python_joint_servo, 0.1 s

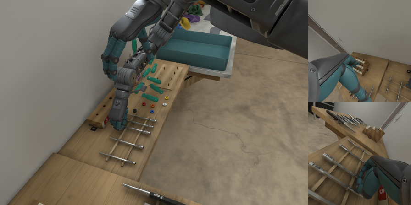R joints 2 34 -28 100 35 -48 -5, 472 -197 3, 0 1 -100, 84 54 0, 0, tips 18 37 106, 20 53 108, 6 44 69, -10 41 61. L joints 91 23 -78 108 58 -96 79, 515 -7 422, 0 0 -100, -100 0 0, 96, tips 15 12 123, 21 -106 124, 4 -106 125, -13 -107 122. Torso joints 616. Base. Camera 733 369 667, -46 -60 -65, -79 61 0
right.servo_j([0.042, 0.597, -0.487, 1.737, 0.608, -0.839, -0.093])
right.gripper.move(0.000)
right.move_thumb(0.018, 0.037, 0.106)
right.move_index(0.020, 0.053, 0.108)
right.move_middle(0.006, 0.044, 0.069)
right.move_ring(-0.010, 0.041, 0.061)
left.servo_j([1.592, 0.403, -1.357, 1.877, 1.010, -1.683, 1.379])
left.gripper.move(0.096)
left.move_thumb(0.015, 0.012, 0.123)
left.move_index(0.021, -0.106, 0.124)
left.move_middle(0.004, -0.106, 0.125)
left.move_ring(-0.013, -0.107, 0.122)
torso.move(0.616)
base.move(0.000, 0.000, 0.000)

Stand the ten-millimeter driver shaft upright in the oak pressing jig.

right.servo_j([0.041, 0.596, -0.488, 1.741, 0.597, -0.844, -0.089])
right.move_thumb(0.019, 0.043, 0.103)
right.move_index(0.020, 0.047, 0.105)
right.move_middle(0.006, 0.044, 0.066)
right.move_ring(-0.010, 0.041, 0.059)
